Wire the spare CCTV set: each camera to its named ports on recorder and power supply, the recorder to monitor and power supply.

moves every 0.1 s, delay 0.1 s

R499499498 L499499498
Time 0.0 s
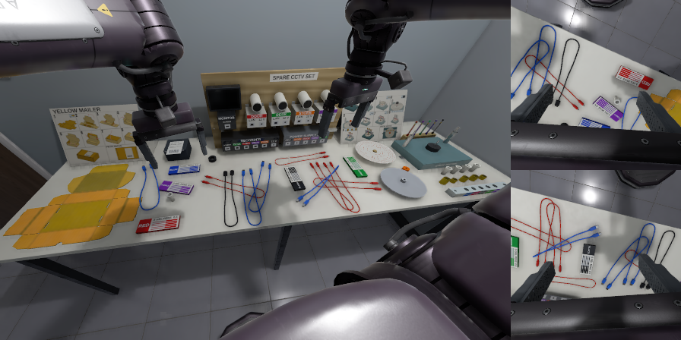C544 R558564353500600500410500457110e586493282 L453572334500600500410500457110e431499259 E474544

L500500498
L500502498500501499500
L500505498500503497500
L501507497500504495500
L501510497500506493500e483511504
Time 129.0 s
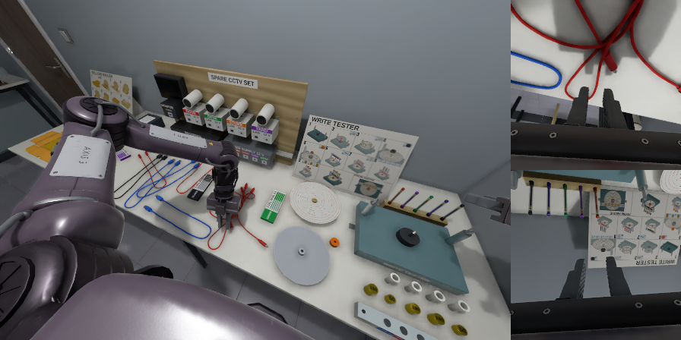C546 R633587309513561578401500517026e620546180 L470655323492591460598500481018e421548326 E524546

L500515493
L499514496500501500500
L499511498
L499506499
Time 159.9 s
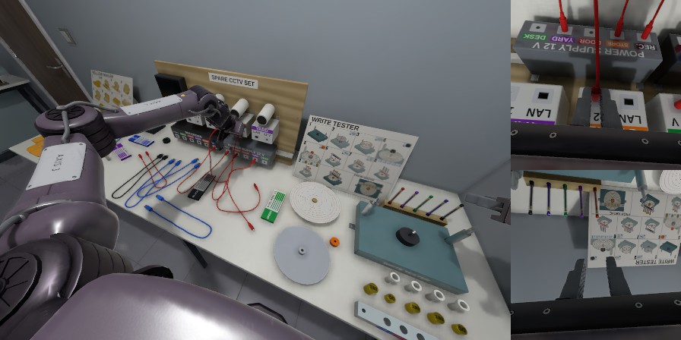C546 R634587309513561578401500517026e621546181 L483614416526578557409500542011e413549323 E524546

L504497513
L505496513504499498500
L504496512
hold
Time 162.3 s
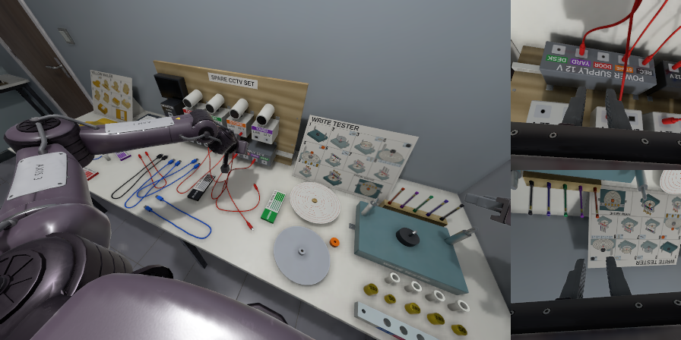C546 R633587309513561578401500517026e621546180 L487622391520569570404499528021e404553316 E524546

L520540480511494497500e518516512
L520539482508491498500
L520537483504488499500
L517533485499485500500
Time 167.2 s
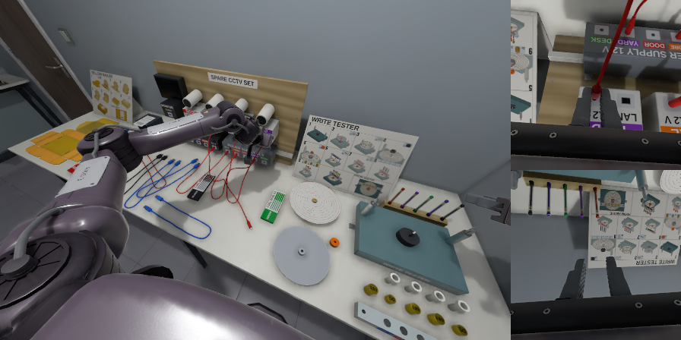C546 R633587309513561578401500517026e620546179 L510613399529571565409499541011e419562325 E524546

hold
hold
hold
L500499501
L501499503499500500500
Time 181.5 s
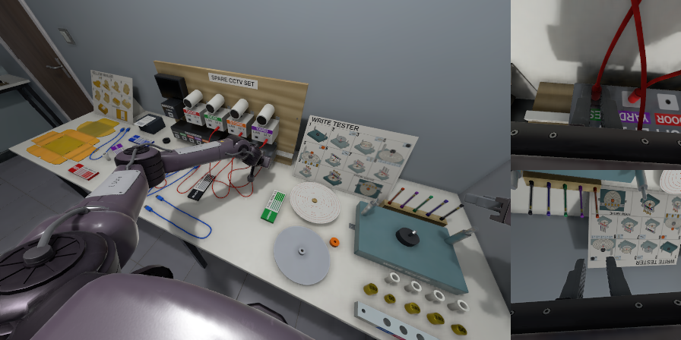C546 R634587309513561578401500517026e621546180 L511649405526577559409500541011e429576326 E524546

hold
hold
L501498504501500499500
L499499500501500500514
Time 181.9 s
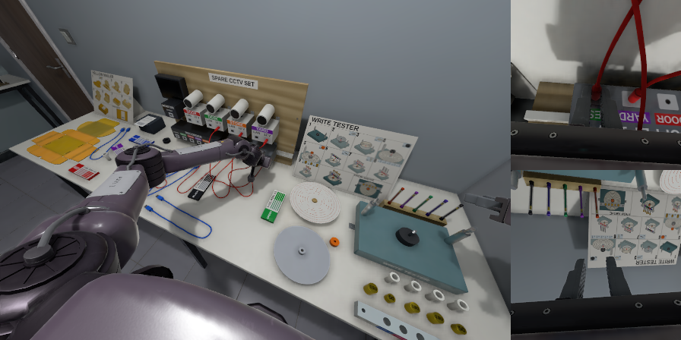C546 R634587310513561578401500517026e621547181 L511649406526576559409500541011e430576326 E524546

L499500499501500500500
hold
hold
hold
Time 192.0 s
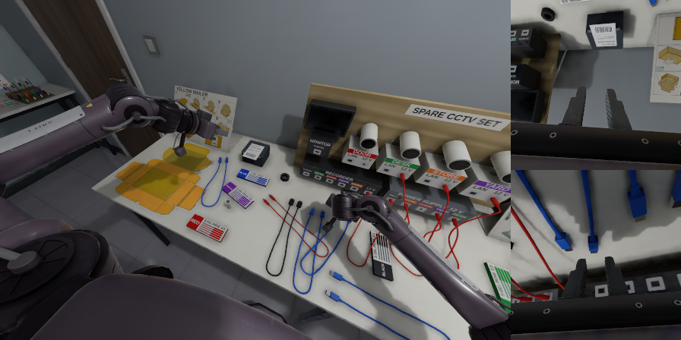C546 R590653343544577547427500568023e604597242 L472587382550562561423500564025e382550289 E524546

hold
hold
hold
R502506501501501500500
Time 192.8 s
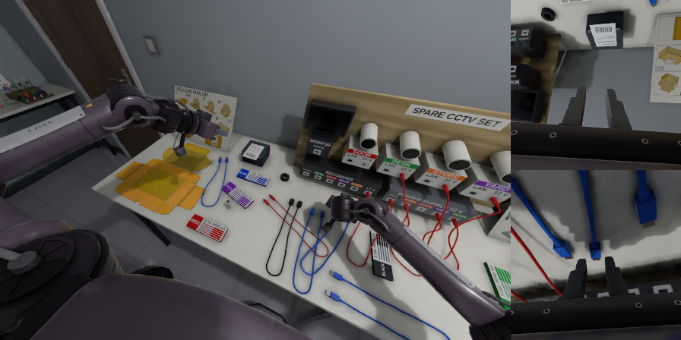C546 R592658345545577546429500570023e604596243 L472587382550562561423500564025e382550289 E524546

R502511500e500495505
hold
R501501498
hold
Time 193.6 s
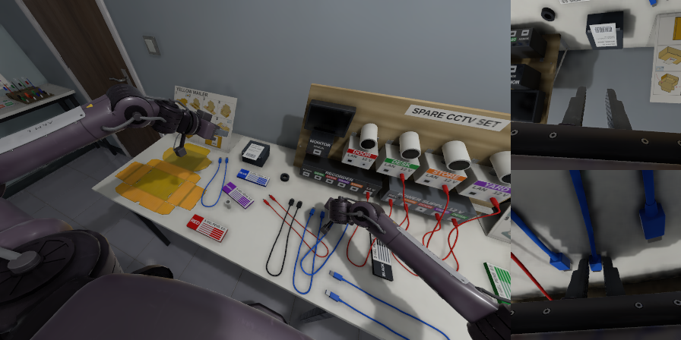C546 R592662345545577545429500571014e604595244 L472588382550562561423500564025e382550289 E524546

hold
hold
R500495499
R500488499
R500481501500497500500
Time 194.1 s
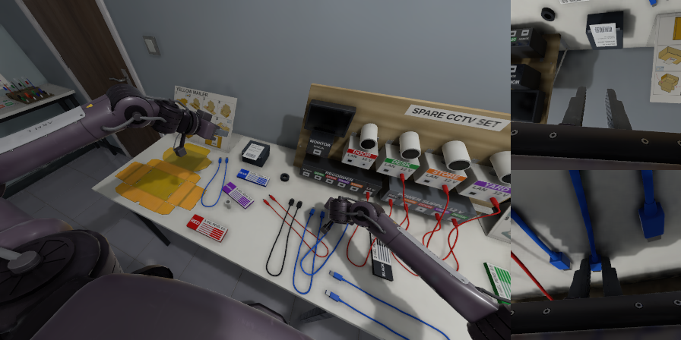C546 R592661345545577546429500570014e604595244 L472588382550562561423500564025e382550289 E524546

R499477505500494501500
R499479512500490501500
R499485519500486500500
R500490524500485500500
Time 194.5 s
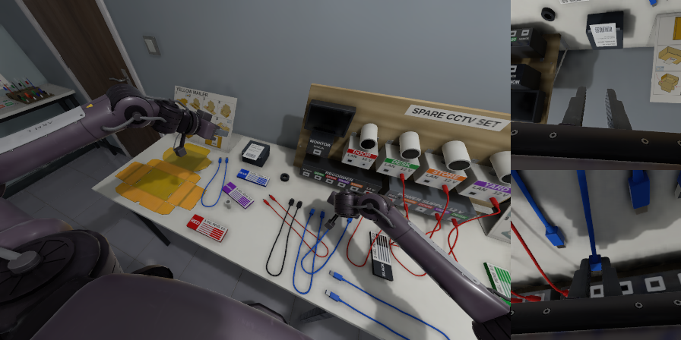C546 R591652350539577551421500561014e606592245 L472588382550562561423500564025e382550289 E524546

R501492525500485500500
R501493521501488500500e501488511
R501494514501492500500e501490509
R501496508501495500500
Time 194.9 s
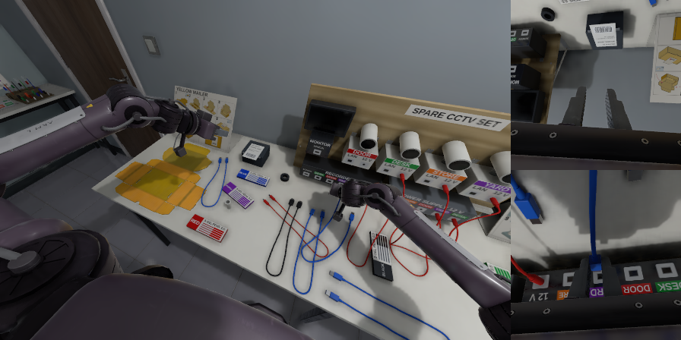C546 R592649359529577557411500546014e606588248 L472588382550562561423500564025e382550289 E524546

hold
hold
hold
hold
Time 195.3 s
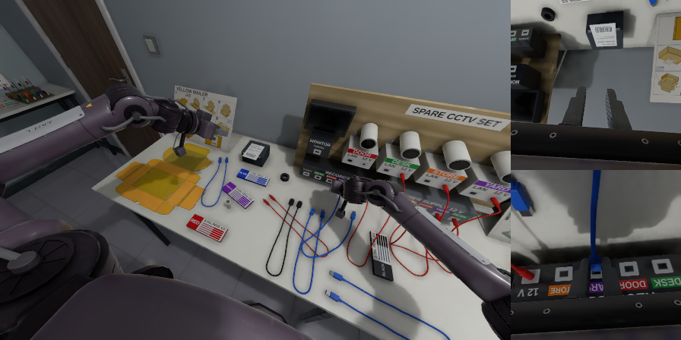C546 R592648362527576559409500542014e607587249 L472587382550562561423500564025e382550289 E524546

hold
R500500499
hold
hold
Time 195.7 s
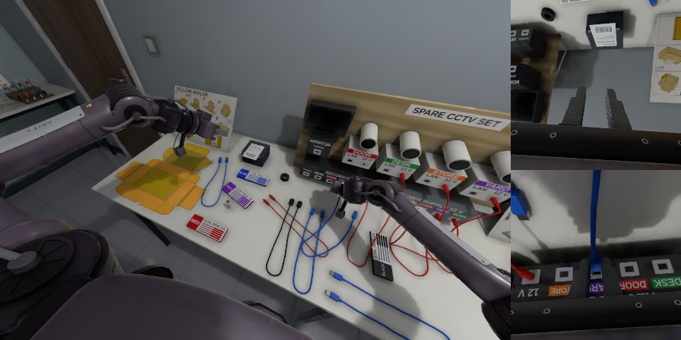C546 R592649362527576559409500542014e607587249 L472587382550562561423500564025e382550289 E524546

hold
hold
hold
R502500500
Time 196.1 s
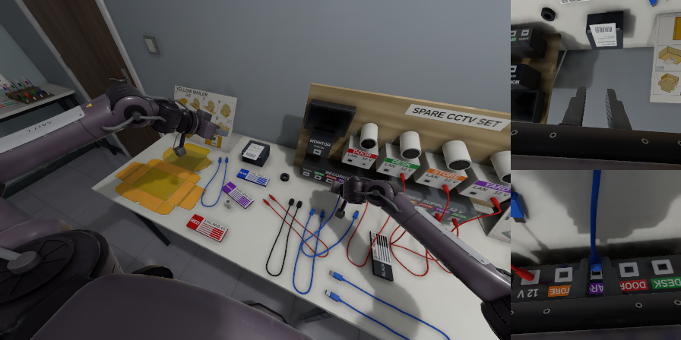C546 R592649362527576559409500542014e607587249 L472587382550562561423500564025e382550289 E524546

R503500502499500500500
R503499504
R503499505
R504499506
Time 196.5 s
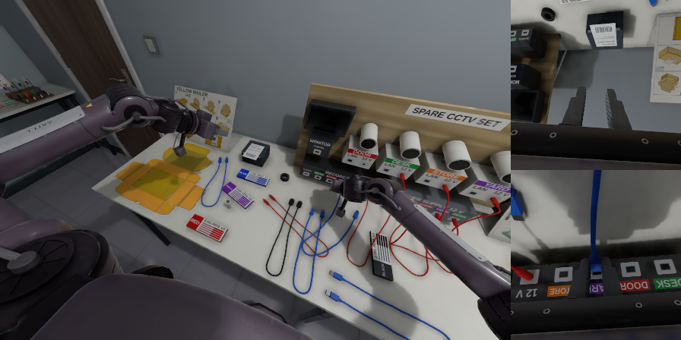C546 R593649363527577558409500542014e605586251 L472587382550562561423500564025e382550289 E524546

R505499506
R505498508501500500500
R506498511502500500500
R505497510503500499500
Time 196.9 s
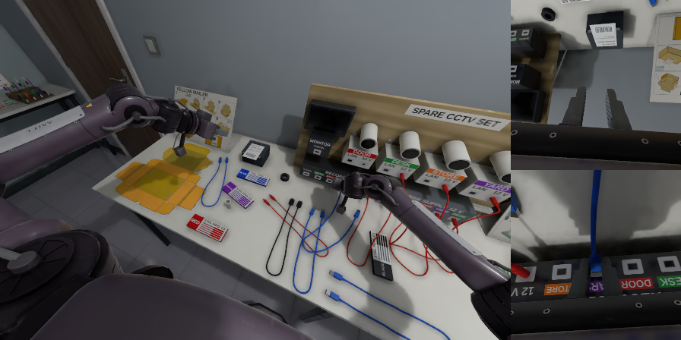C546 R594649366527577558409500542014e605586253 L472587382550562561423500564025e382550289 E524546

R505497510
R505496510504500499500
R505496510
hold
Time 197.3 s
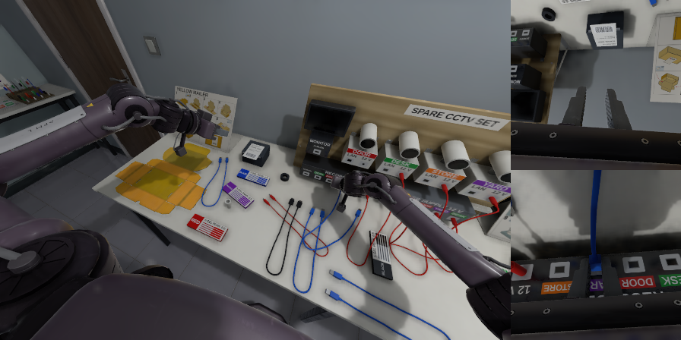C546 R595649368527577558409501541014e604586255 L473587382550562561423500564025e383551290 E524546

hold
hold
hold
hold
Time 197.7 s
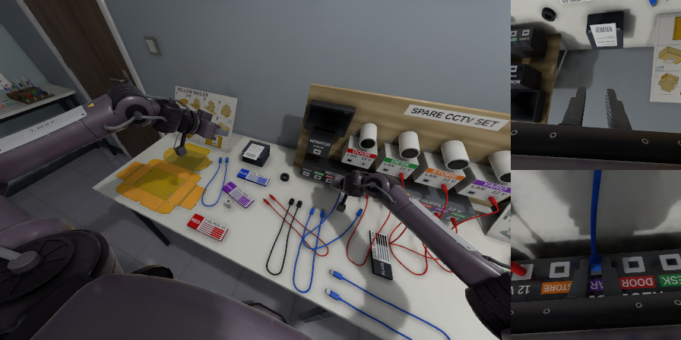C546 R595649369527577558409501541014e604586256 L473587383550562561423500564025e383551291 E524546

R502498504502500500500
R500499500501500500514
R499499499
hold
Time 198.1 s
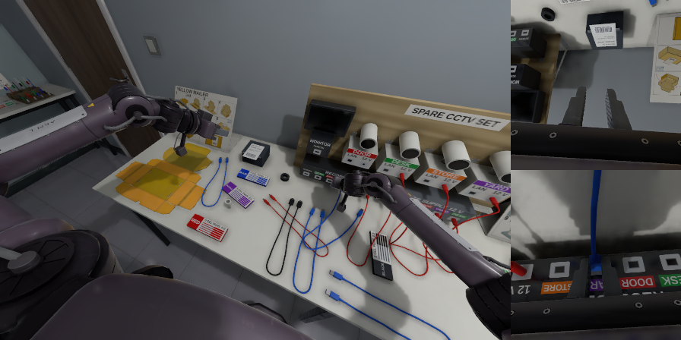C546 R595649367527577557409501542014e604586254 L472588382550562561423500564025e382551289 E524546

hold
hold
hold
R501498497500500500500
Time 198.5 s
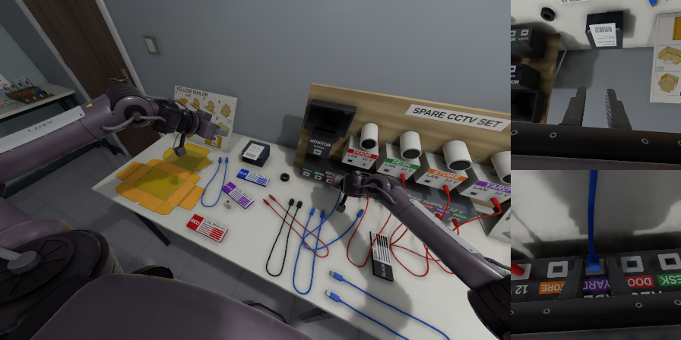C546 R595649367527576558409501542028e604586253 L472587382550562561423500564025e382550288 E524546

R500492494
R499486490500501500500
R499484481500504500500
R501486472500507501500e509501487
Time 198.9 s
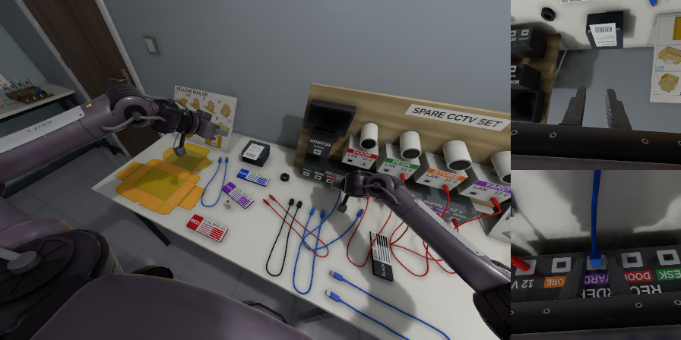C546 R594645364528577558410501543028e606586250 L472587382550562561423500564025e382550288 E524546

R508494464500512501500e509504483
R514503460500516500496e506509482
R517513468500516500500
R518520481501515500500
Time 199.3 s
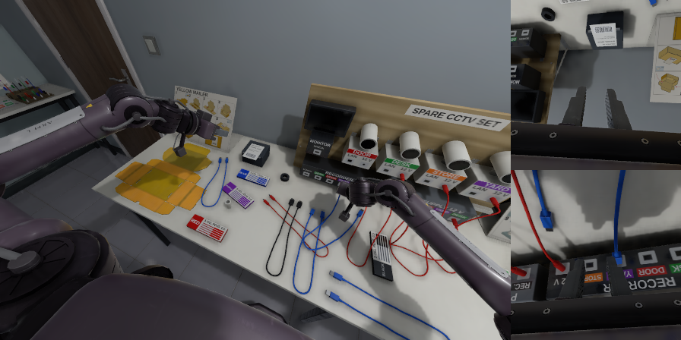C546 R597643351537577553418500557028e609588244 L472588382550562561423500564025e382550289 E524546

R513521491501511499500
R507517496500507499500
R503508498
R501502498500501500500
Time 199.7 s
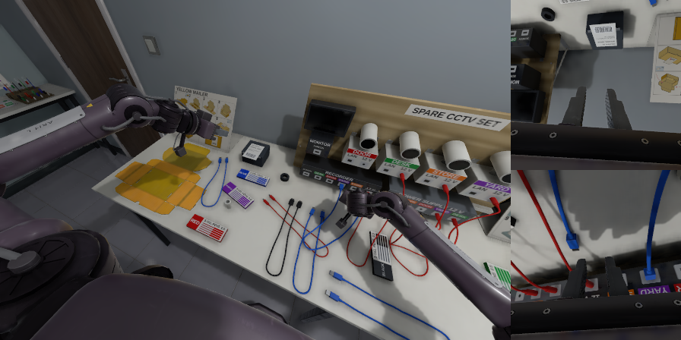C546 R603652346546576546429500571024e608592242 L472588382550562561423500564025e382550289 E524546

hold
hold
R503506497
R507511496
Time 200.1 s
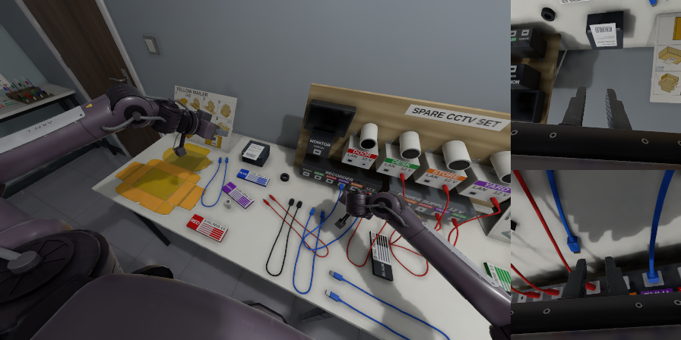C546 R603653346546576546429500571024e608592242 L472587382550562561423500564025e382550289 E524546

R513510493
R516507490
R514508490
R510509493
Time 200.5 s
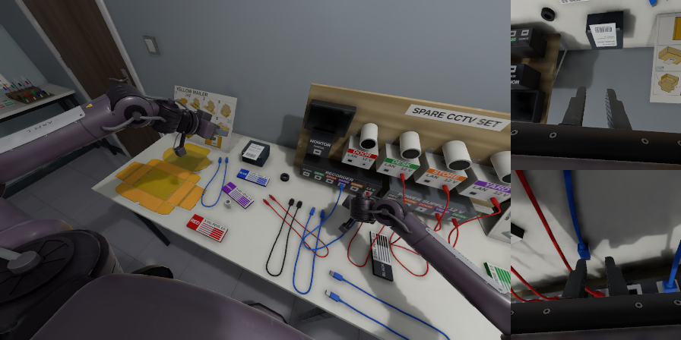C546 R609657343546576546429500571024e611591238 L472588382550562561423500564025e382550289 E524546

R506510497e502497501
R502510500
R500506500
hold
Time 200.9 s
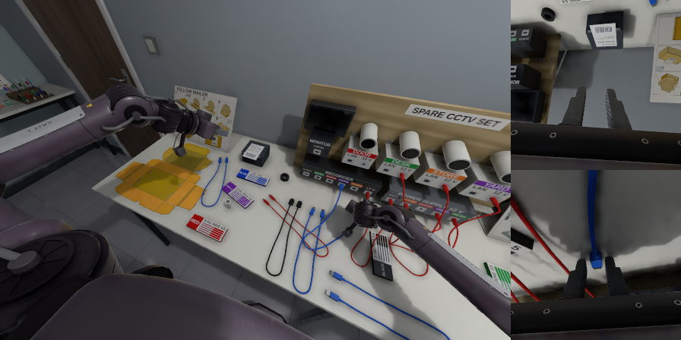C546 R610662342546576546429500571024e611590238 L472587382550562561423500564025e382550289 E524546

hold
R500499499501500500476
hold
R501499499
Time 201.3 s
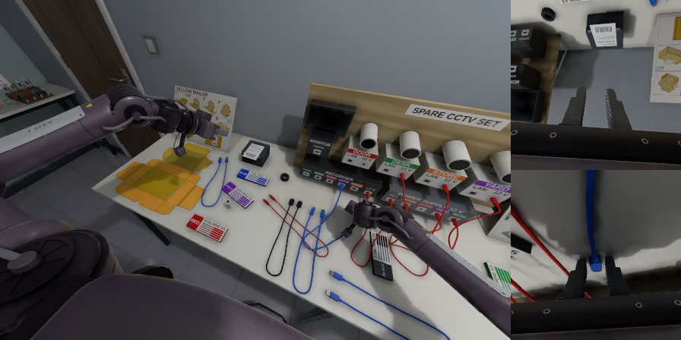C546 R610662342546576546429500571024e611590238 L472587382550562561423500564025e382550289 E524546

hold
hold
hold
R499498498
R495494493500499500500
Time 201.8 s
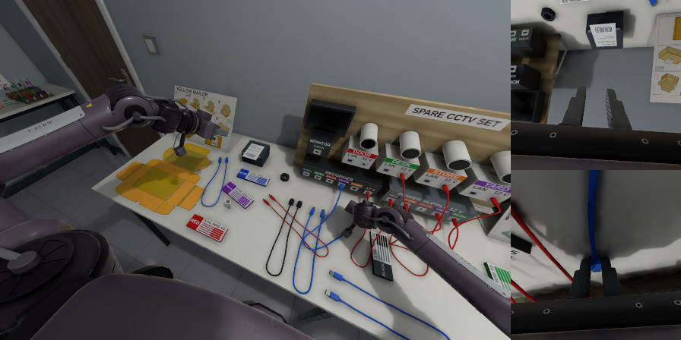C546 R610662342546576546429500571014e611590238 L472587382550562561423500564025e382550289 E524546

R491488488
R489476483500498501500
R489464480499496501500
R494455480499494500500e509492487
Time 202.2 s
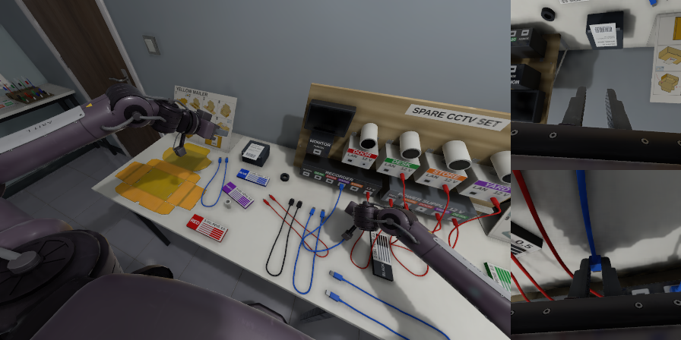C546 R606654336544576548427499569014e614590232 L472587382550562561423500564025e382550289 E524546

R499452481499493500500e511488489
R505452478499492501500
R512457474499492501500
R524464472500493500500
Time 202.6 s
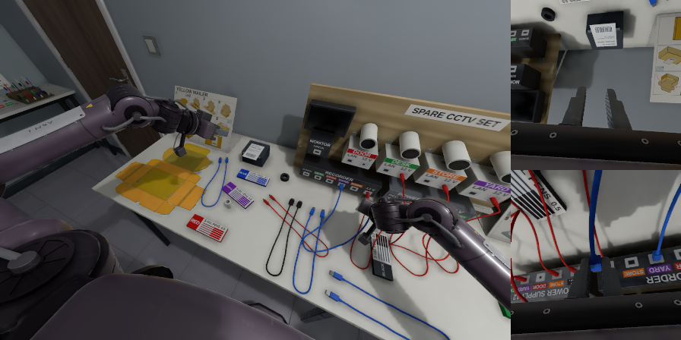C546 R606634327538577552420500560014e620583223 L472588382550562561423500564025e382550289 E524546

R535472472500494500500
R543478477501495500500
R547481483501496499500
R549483488501497499500
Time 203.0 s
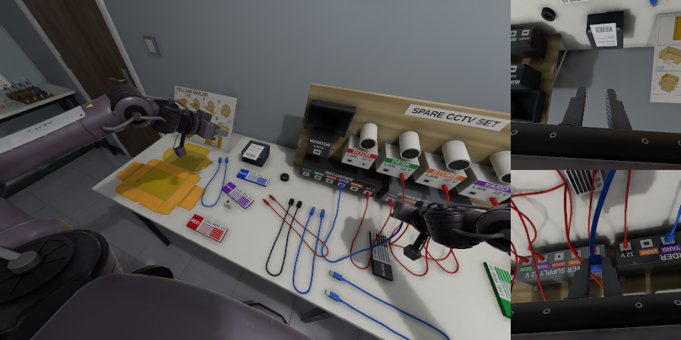C546 R620623318534576555415500553014e624575210 L472587382550562561423500564025e382550289 E524546

R551484492502498499500
R552484496502498499500
R551485499501498499500
R550488506500497500500
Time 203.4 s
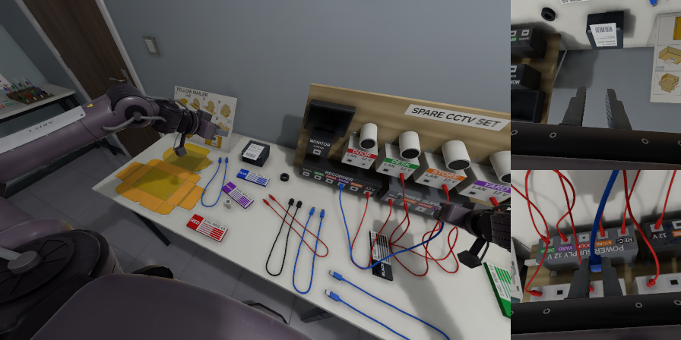C546 R642616314533575558413500550014e625566199 L472588382550562561423500564025e382551289 E524546

R549493512500497500500e502503520
R544498517499497500500
R538501519498496501500
R527503515498496501500
